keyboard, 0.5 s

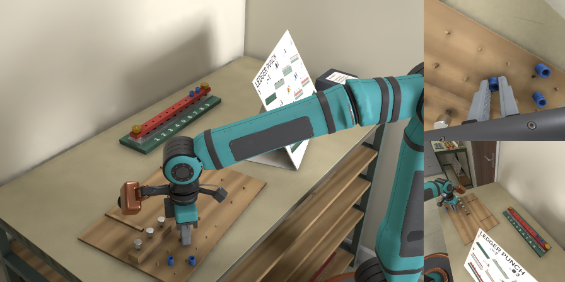R -64 849 869, 0 100 -1, 17 -1 -99, 14. Base. Camera 878, 0 55 83, 100 0 0

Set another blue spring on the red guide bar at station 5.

> a1 r30 w15 x14
